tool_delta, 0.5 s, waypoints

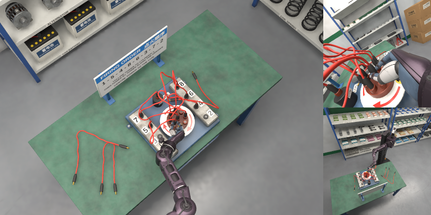R 83 1597 562, -18 34 92, 98 0 19, 2, tips 15 29 104, 13 50 105, 6 38 52, -9 36 47, -18 35 43. Base. Camera 1744, 1 93 38, 100 -1 0

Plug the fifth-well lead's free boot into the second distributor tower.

R500500500500500500498t504529486i506473486m500500500r500500500l501499501 B500500500
